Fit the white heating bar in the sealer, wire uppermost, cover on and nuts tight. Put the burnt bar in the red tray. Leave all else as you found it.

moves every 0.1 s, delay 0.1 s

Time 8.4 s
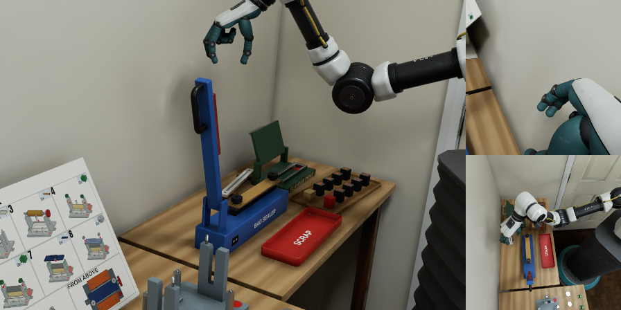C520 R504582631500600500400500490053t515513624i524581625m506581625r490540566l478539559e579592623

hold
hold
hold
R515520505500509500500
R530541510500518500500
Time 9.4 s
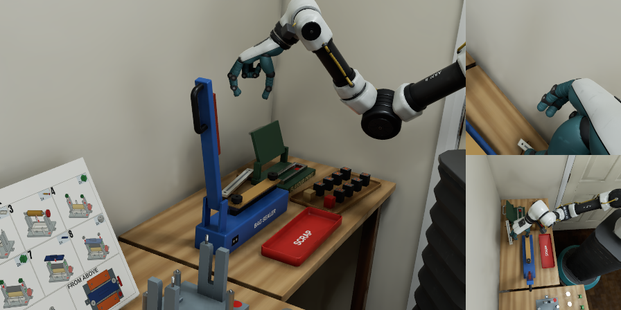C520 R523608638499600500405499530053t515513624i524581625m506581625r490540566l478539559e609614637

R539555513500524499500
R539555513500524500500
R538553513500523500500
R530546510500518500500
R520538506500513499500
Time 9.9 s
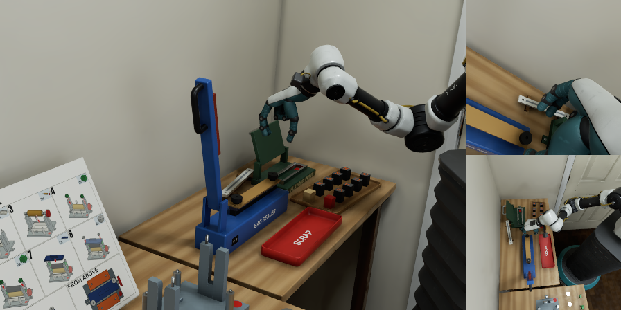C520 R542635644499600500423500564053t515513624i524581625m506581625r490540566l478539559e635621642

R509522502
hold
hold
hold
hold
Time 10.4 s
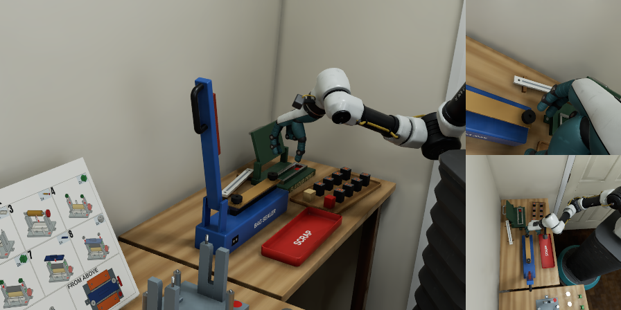C520 R545643645500600500429500570053t515513624i524581625m506581625r490540566l478539559e638623640

hold
R500499498
R498500498
hold
hold
hold
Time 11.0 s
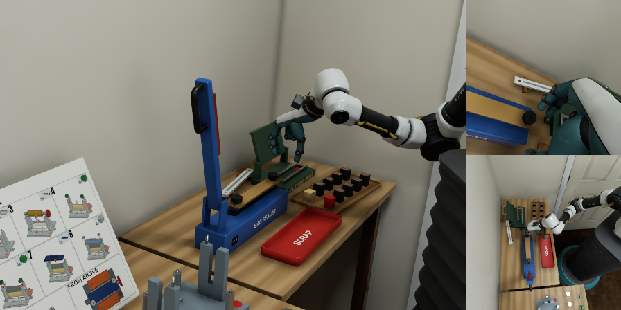C520 R545643645500600500429500570053t515513624i524581625m506581625r490540566l478539559e637624639

R488512510500505500500
R479525521500509500500
R478532521500509500500
R486529513501505500500
R494519506
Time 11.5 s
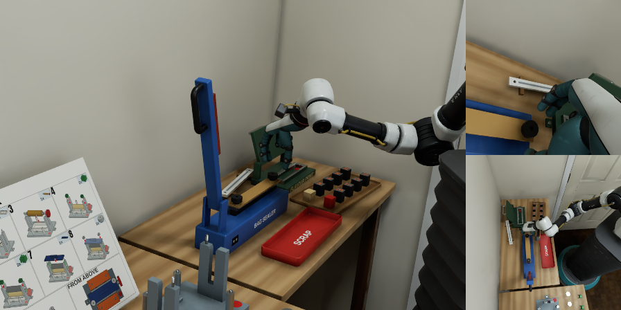C520 R538654652501600499436501577053t515513624i524581625m506581625r490540566l478539559e632626634

R498507501501501501500
hold
hold
hold
R502506499t500512500i500488500m500488500
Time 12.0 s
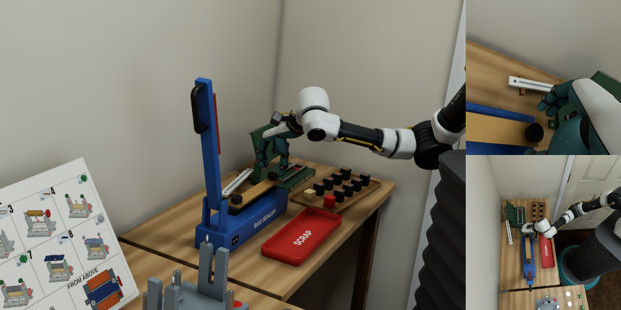C520 R538656653500600500436500577053t515513624i524581625m506581625r490540566l478539559e632627633

R502512499
R502512499t500512500i500487500m500488500
R501506499t500510500i500494500
Rt500503500i500494500m500495500
Rt500504500m500500499
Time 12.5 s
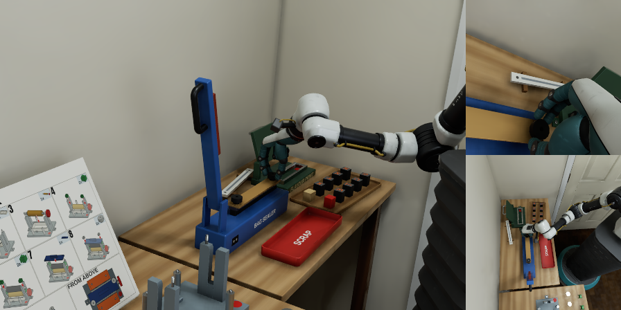C520 R538660653500600500436500577023t515529625i524565626m506568626r490540566l478539559e633628631

R501499499500498500500t501508498i499495499m500495498
R501499499500491500500t502520493i498490496m500489496r500500497l501501498
R501499500500472500500t502521492i498489496m500488496
R501499500500453500500t501515495i499492497m500491497r500500497l501501497
R501498500500444500500r500500497
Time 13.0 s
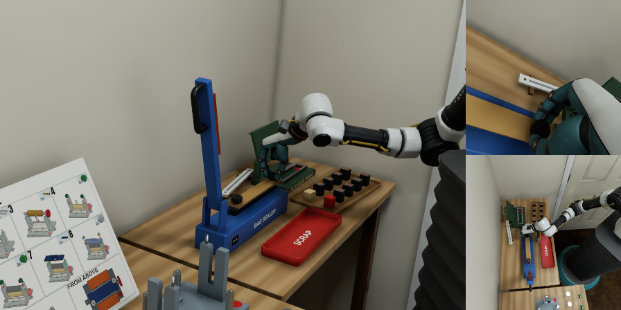C520 R538661653500600501415500552018t517531624i523563625m506565625r490540563l479540557e640622642

R501498500499445500500t499517494i499491497m500492497l500500498
R500498500499450500500t499520493i499490497m499490497r500500497l500500498
R499498500499455501500t499522492i498489497m499489496l500500498
R499498500500460501500r500501497l500501498
R499498500500466501500t498521492i499490497m500491496l500501498
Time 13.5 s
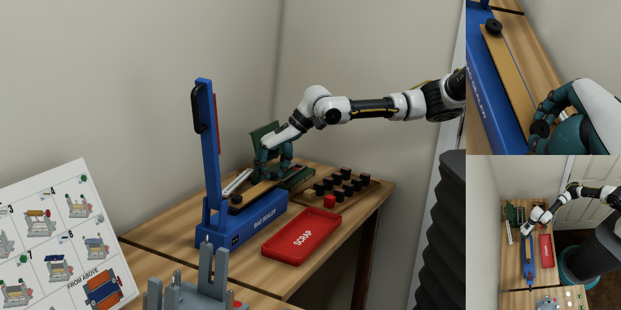C520 R539661653500600500403500474018t517531624i523563625m505565625r490540559l479541554e641603660

R499498499500480500500t498520493i499491497r500501498l500501498
Rt498519493m500492497r500501498l500501498
Rt497518493i499492497
Rt497517494r499501499
Rt498515495i499494498m500494498
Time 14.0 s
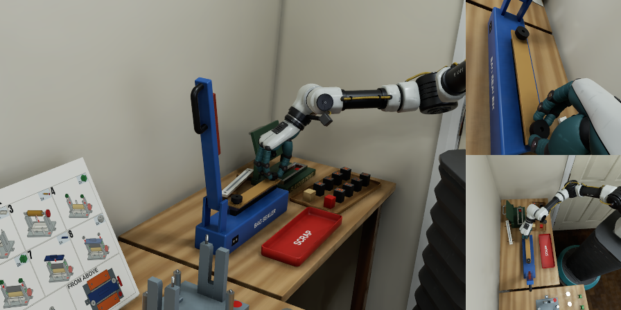C520 R539661653500600500409500458018t516530624i524562625m505565625r490542556l478542551e639601661

R499499500500499500500t499507498i499498499m500497499r500501500
R499500501t501500500i500501500m500501500r501500500
Rt501498500i500503500m500503500
R500500501500501500500t500496500i500505500m500505500
R500500500500505500500t498490500i500511500m500509500r500499504l500500502
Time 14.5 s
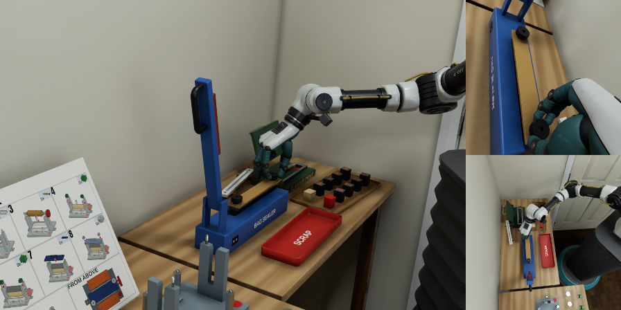C520 R538661653500600500410500457024t518527624i524566625m506568625r491542556l478542551e638601661

R499499500500509500500m500506500l500498505
R489498502500509500500t498494500r499499507l501497504
R475498505m501501500l501498504
R469499498t499500500r500500504l500500503
R472499487i500499501r500500502l500500503
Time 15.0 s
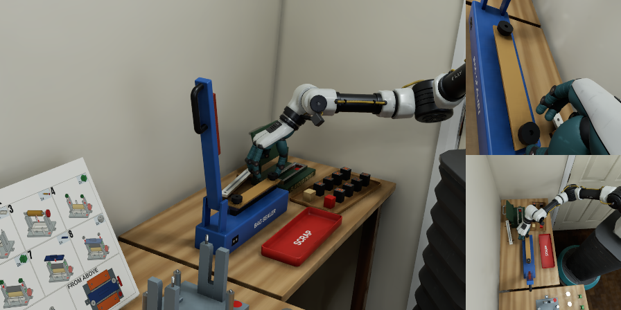C520 R531661656500600500406500466044t514516624i524575625m506574625r490540564l479539557e632608655

R485498477r500500502
R499498472t503506500
R516498478t506505501
R528499489t508500501
R527499507l500500501
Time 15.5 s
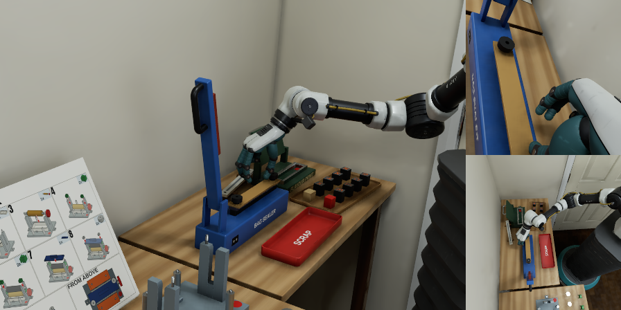C520 R531661647500600500406500466034t516525624i524574626m507575625r490540566l478539559e633612652

R518499521t502495501
R500499525t499496501
R485499522t495495500
R475499507t491499500
R474498491t491505499l501500500
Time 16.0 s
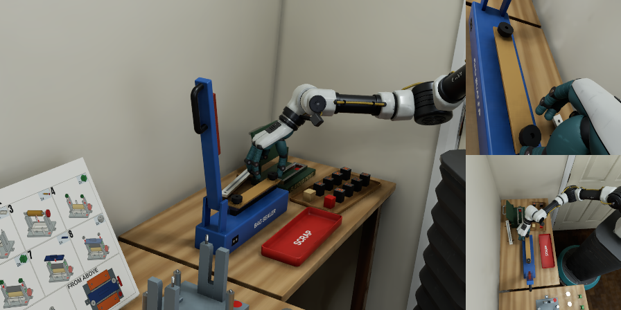C520 R531661656500600500406500466047t517512625i524574626m507575625r490540566l478539560e632608655

R485498477t495507499
R499497471t500508499
R516497477t504507500
R527499489t508503500
R527499507t507498501
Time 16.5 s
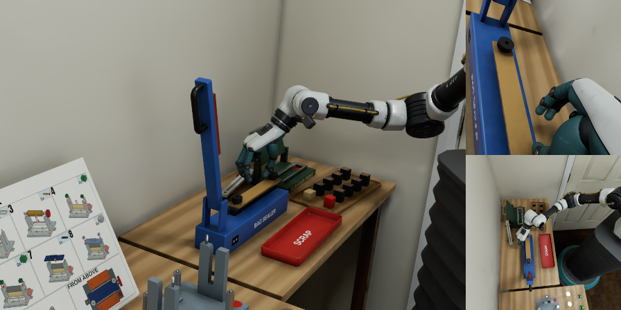C520 R531660647500600500406500466031t512528623i524574626m507575625r490540566l479539560e633612652

R518500521t505493501
R502500526t501490502
R486500523t495489502
R476500510t491492501
R473499493t489501500
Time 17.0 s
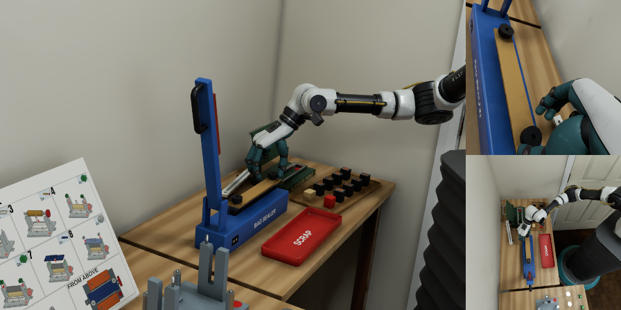C520 R532661656500600500406500467048t520511625i524574626m507575625r490540566l479539560e632608655

R484498477t492507499
R498497470t496510499
R515497476t503511499
R527498487t509507500
R528499506t510499501
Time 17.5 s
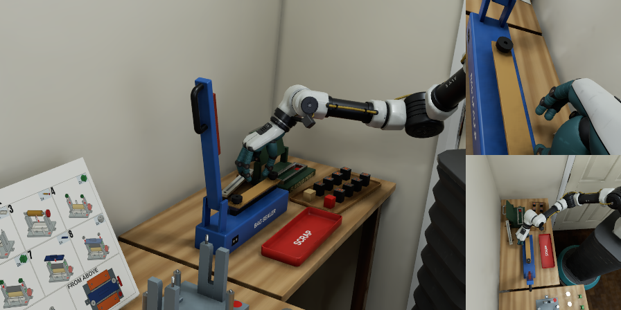C520 R530660647500600500406500466031t510528622i524574626m507575625r490540566l479539560e633612652

R519500521t508493502
R502501527t503489503
R487501524t496487502
R477501510t491489502
R473500494t488499500
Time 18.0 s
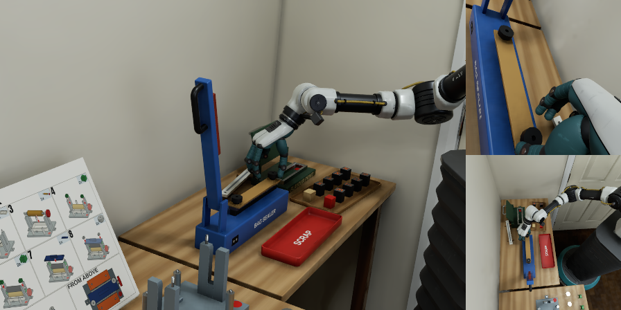C520 R532660655500600500406500467049t522510625i524574626m507575625r490540566l479539560e633608655

R483499478t489507500
R497497470t494513499
R515497475t501515500
R526498486t510511500
R532499506t513502501
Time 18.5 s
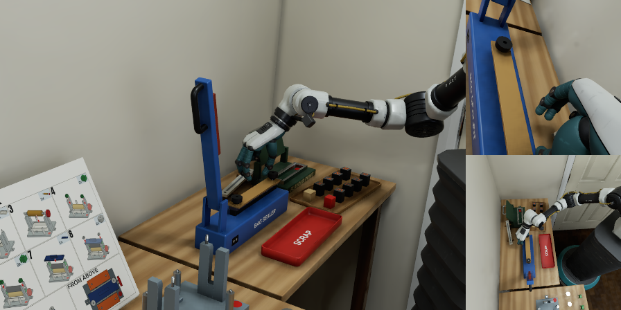C520 R530660647500600500406500465030t506529622i524574626m507575625r490540566l479539560e633611652

R529500523t511493502
R519500525t505486503
Rt497484503
Rt496491501
Rt496498500
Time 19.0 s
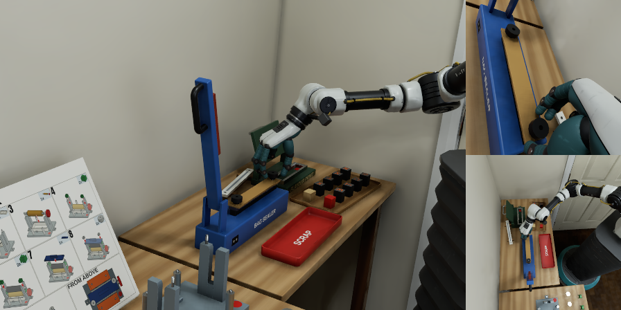C520 R539660654500600499406500466041t518518625i524574626m507575625r490540566l479539560e640601661

hold
hold
hold
R502499500
hold
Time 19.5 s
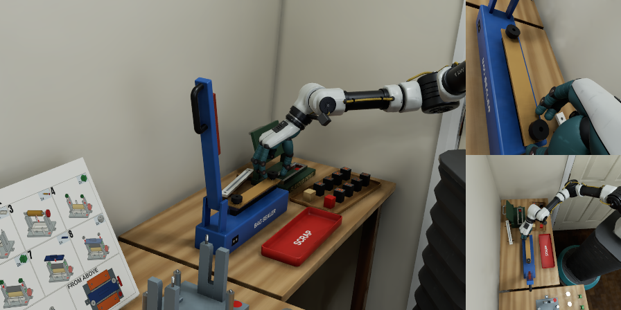C520 R538660653500600500406500466040t515519624i524574626m507575625r490540566l479539560e640601662

hold
hold
R486499503
R472500505501501500500
R467500497
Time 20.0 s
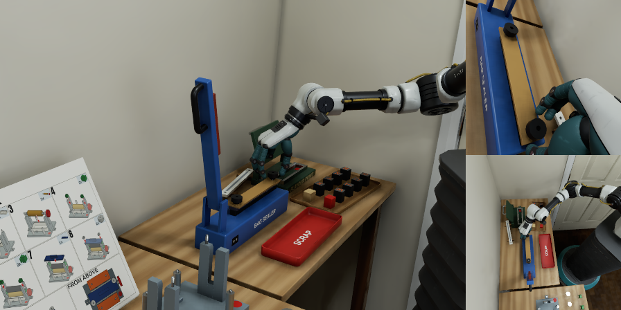C520 R534660655500600500406500466041t515518624i524574626m507575625r490540566l479539560e635605657

R474499486500501500500t500501500
R488498476500501500500t501505500
R502498472500502500500t504506500
R518499479t507505500
R528500492500502500500t508500501
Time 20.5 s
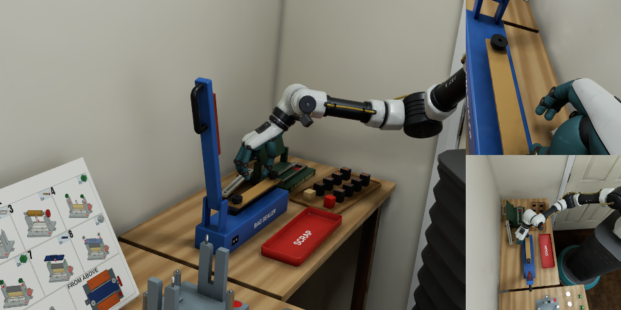C520 R529660647500600500405500468036t514523624i524574626m507575625r490540566l479539560e631613650

R525499511t504498500
R514498522500502501500t502497500
R496498524t499497500
R483499518500501500500t496499500
R475499503500501500500t496502500
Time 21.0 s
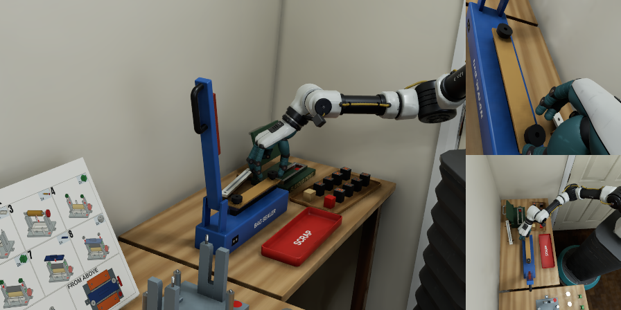C520 R533660655500600500404500471043t517516625i524574626m507575625r490540566l479539560e635607657

R476499488t498504500
R487498475500501500500t500504500
R502498472500502500500
R518499479
R527499493500502500500t502499500
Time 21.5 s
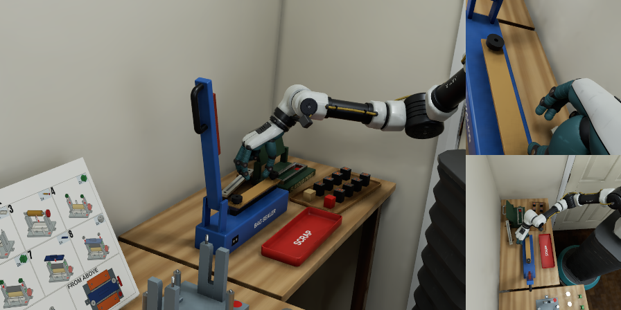C520 R529660647500600500404500473037t515522624i524574626m507575625r490540566l479539560e632614650

R528498512t501498500
R524498523500501500500
R514498520t499498500
Rt499499500
hold
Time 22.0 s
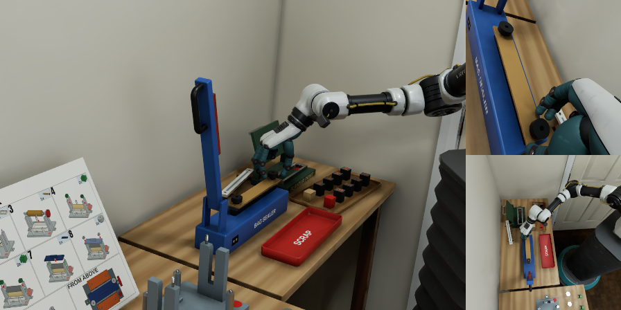C520 R539660654500600500403500474039t516520624i524574626m507575625r490540566l479539560e641602661

hold
hold
hold
R501499500
R500499500
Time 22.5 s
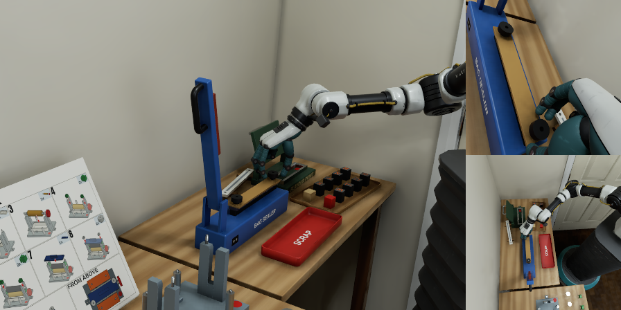C520 R538660653500600500403500474039t515520624i524574626m507575625r490540566l479539560e641602661

R500499500
hold
hold
R500498499t500511500i500494500m500489501
hold
Rt500505500i500493500m500493500
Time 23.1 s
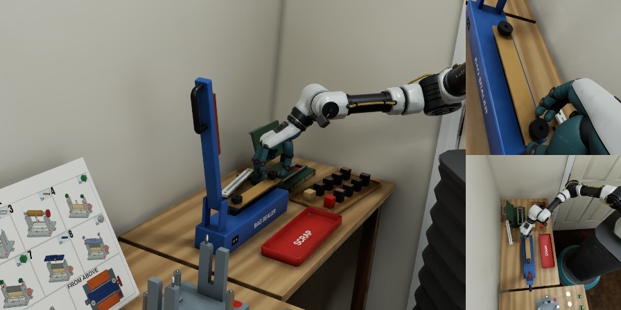C520 R538660654500600500403500474026t515527625i524569626m507567626r490540566l479539560e641602661

Rt500504500i500493500m500496500
Rt500505498i499497499m500496498l500500499
R500498499t501512496i499496498m499494497r500500497l500500497
R500495499t501517494i499494497m499492496
R500491499t501516496r500500497l501500497
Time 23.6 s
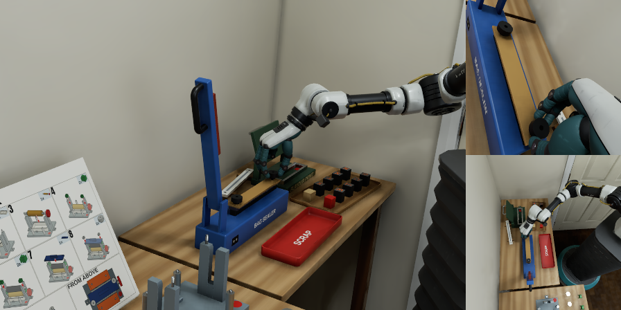C520 R538660654500600500403500474020t516530624i524565625m506565625r490540564l479539557e641601661

R500487499i499493498m500492497r500500497l501501498
R498486498l501501498
R484489494r500500497l500500498
R468493489
R453496484t500515495r500501497l500500498
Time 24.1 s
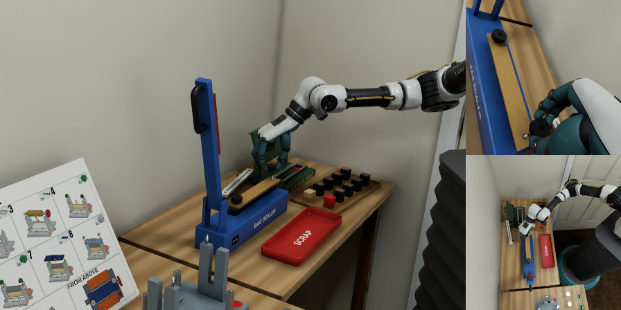C520 R533655653500600500403500474020t516530624i524565625m506565625r490540560l479540554e636605658

R445498481
R440499479
R438501478500500500500r499501498l500501498
R448510481
R466530487
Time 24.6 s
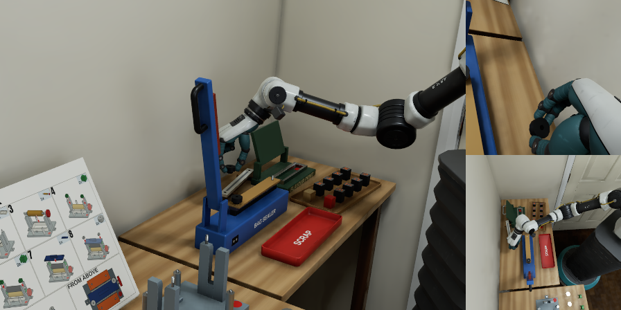C520 R505656645500600499403500474020t515530624i524565625m506565625r490542557l478541551e604615631

R486549494m500491497r500502499l500501499
R498559499
R502553501
R502539501
R502522501
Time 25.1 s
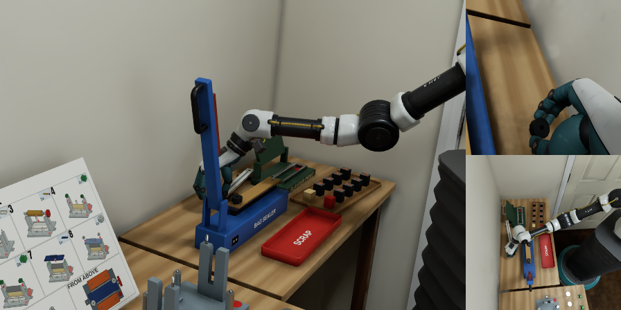C520 R500680643500600499403500474020t515530624i524565625m506565625r490543556l478542551e595613621

R502509500
hold
R502498500
hold
hold
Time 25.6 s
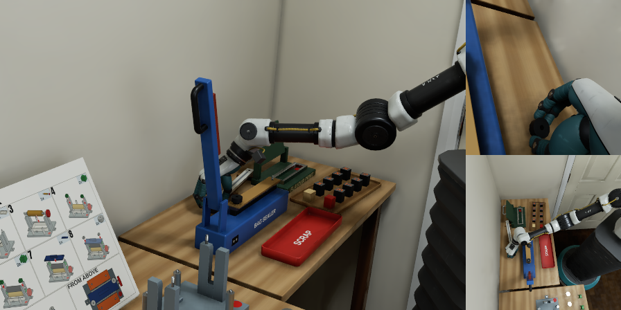C520 R500683644500600500403500474020t515530624i524565625m506565625r490543556l478542551e594612621

hold
hold
R502497499
hold
hold
R502497499
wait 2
Rt500512497i499495499m500493497
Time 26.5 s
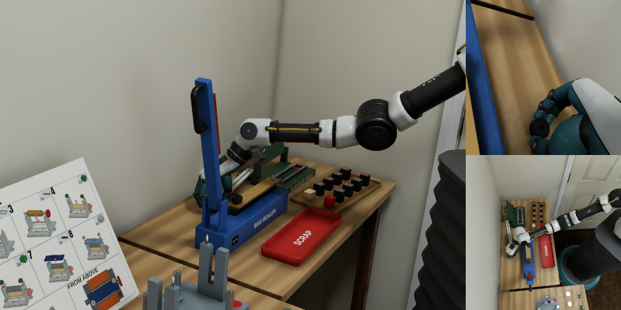C520 R501683644500600500403500474020t515530624i524565625m506565625r490543556l478542551e594613621

R502498499500499500500t500504499i500498500m500497499
Rt500499500i500501500m500501500
R501498499500500500500t500497500i500503500m500503500
Rt500496500i500505500m500505500
R501496499t500484500i500516500m500516500r500499502l500499501
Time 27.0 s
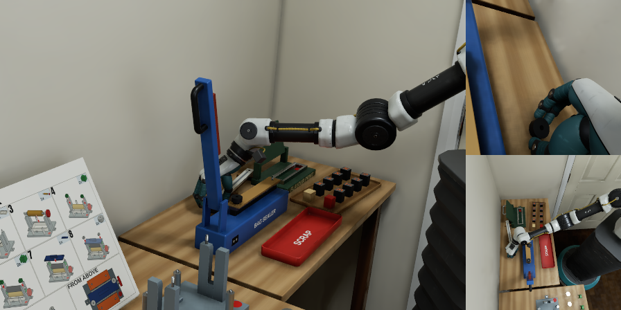C520 R501683644500600500403500474026t515527624i524568625m507568625r490543556l478542551e594612621

R502488499t500486500i500512500m500513500r500498506l501498505
R502478499i500508500r500498504l500498504
R502464499500501500500r500498506l501499506
R501452499500503500500r500499505
R501446499500512500500r500499505l501499504
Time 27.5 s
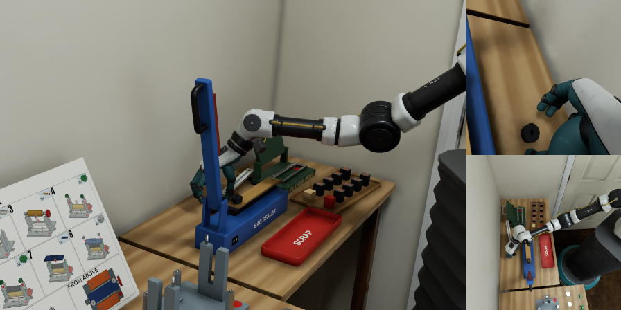C520 R501671644500600500403500476053t515513624i524580625m507581625r490540563l479540557e598615624

R503449497500522500500r500500502l500500502
R507461486500531500500r500500501l500500501
R512474475500536499500
R517488463500538499500
R520495457500539500500
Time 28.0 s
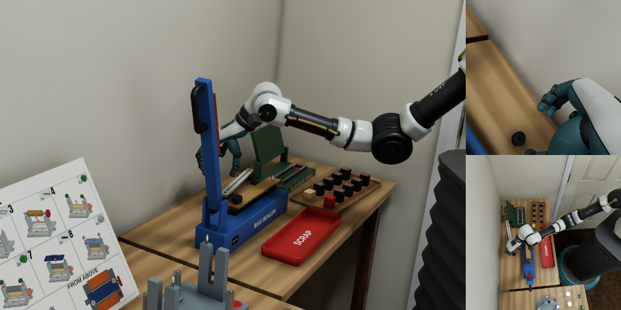C520 R504655636500600500403500524053t515513624i524580625m507581625r490540566l479539559e605623617

R522499453500539500500
R523500453500539500500
R521502457501536499500
R518504461501531499500
R511503475500519499500
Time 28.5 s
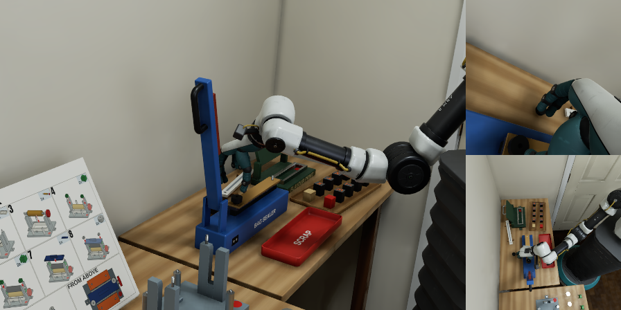C520 R513655615499600500435499576053t515513624i524580625m507581625r490540566l479539559e607629590

R505501488500508499500
R502499498
hold
R501498499500500500500
hold
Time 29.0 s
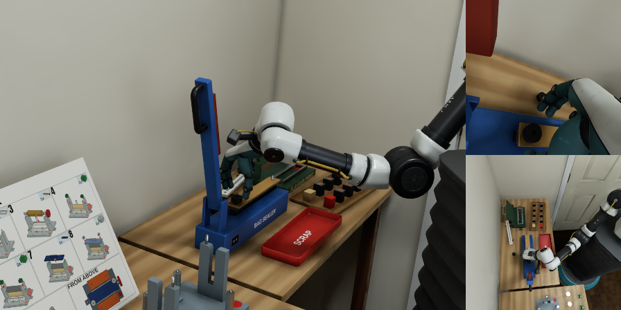C520 R514656613500600500441500580053t515513624i524580625m507581625r490540566l479539559e606628587

hold
R502507498t500512500i500488500m500488500
R503514499500499500500
R503515499t500511500i500488500m500487500
R502507500t500510500i500495500m500494500
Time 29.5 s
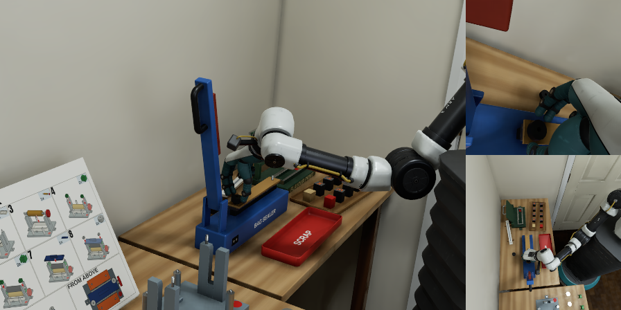C520 R515660612500600500440500580030t515524624i524568625m507569626r490540566l479539559e608629587

Ri500495500m500494500
Rt500503500i500496500m500500499
R501499498500497500500t500504498i499497499m499496498
R501499498500491500500t502520493i498490496m499489495r500500498l500500498
R501499499500473500500t503524491i498488496m499486495r500500497l501500497
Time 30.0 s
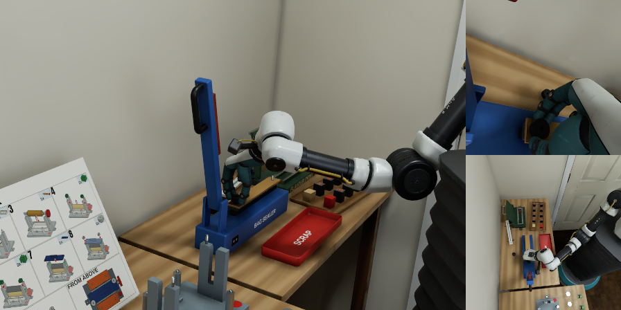C520 R515661612500600500436500577020t515530623i524564625m506566625r490540565l479539559e609630587

R502498500499454500500t503524491i498488496m500486495r500500497
R502498500499442501500t502524491r500500497l501501497
R501498500500440501500t501525490i498488496r500500497
R501498500500439501500t500527489i498486496m499485494r500500497l500500498
R501498500500443500500t500529488i498486495r500500497l500500498
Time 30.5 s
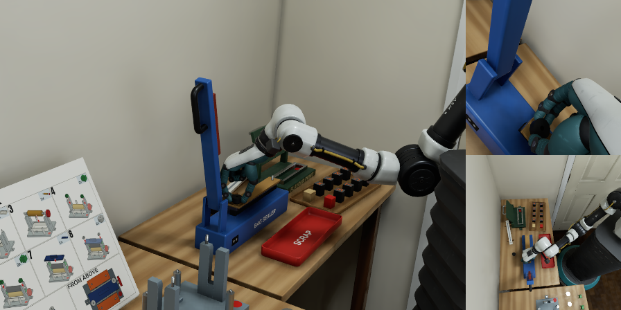C520 R515661612500600501400500500018t517531623i523563625m506565625r490540560l479540555e616632606

R500498500499461500500t500528488l500500498
R500498500499483500500t499525490i499488496m500487495r500501498l500501498
Rt499524491i499489496m501488495r500501498l500501498
Rt498523492i499490497m501489496
Rt497515495i499494498m500492497r499501498l500501499
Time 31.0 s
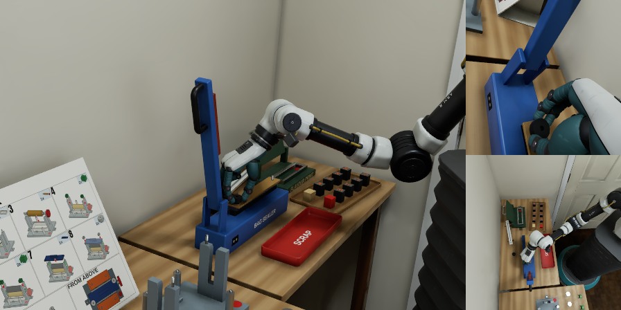C520 R515661612500600500406500466018t516531624i524563625m506565625r490541557l478541552e614629615

Rt497513496i499495499m500493498l500501499
Rt497512497i499496499r500502499
R500499500m500494498
Rt498512496
Rt498513496
Rt498514495i499495498m500493497
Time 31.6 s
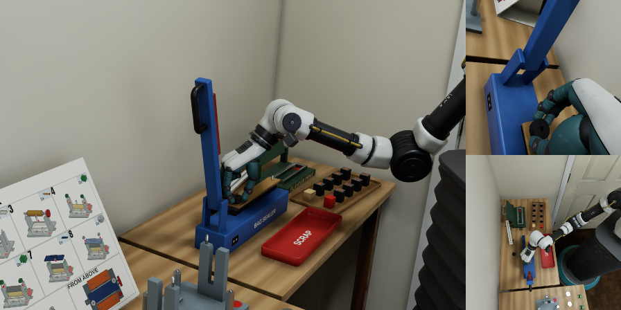C520 R515661612500600500406500466019t515530624i524563625m506565625r490543556l478542551e614629615

Rt498518494i498493498m500491496
Rt499520493i498492497m500490496
Rt499510497i499496499m500495498
Rt500499500i501500500m500500501
R500499500t500498500i501502500m500502500
Rt500496500i500504500m500504500
R500499499500512500500t499492500i500510500m500509499r500499502l500499501
R500499499500533500500t499491500i499510500m500508500r500497503l501497503
R497499501500542500500t500494500i500506500m500505500r500498506l500499504
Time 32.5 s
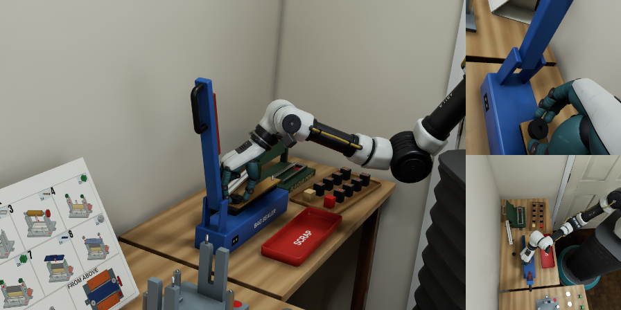C520 R514662613500600499401500483036t515521624i524573625m506573625r490541557l478541552e615630611

R487498510501529500500r500499504l500499503
R477498514501512500500l500499506
R471498509r500500502
R474498495t500505500
R482498480t502508500r500500502l501500501
